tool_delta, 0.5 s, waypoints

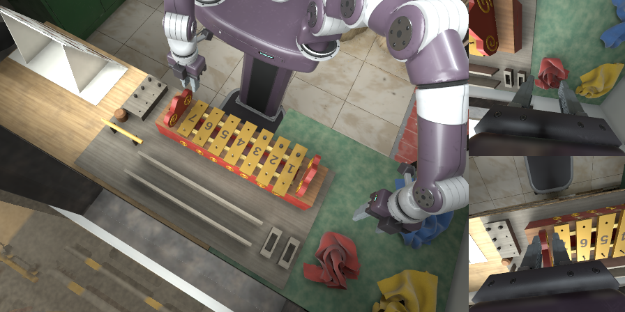R -99 716 504, 1 100 -1, 88 -2 -48, 24. L 363 669 89, -6 100 -8, 87 1 -49, 50. Base. Camera 1675, 4 93 35, 100 -5 0

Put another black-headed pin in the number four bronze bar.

R509361558502501500500 L500500500500500500500 B500500500
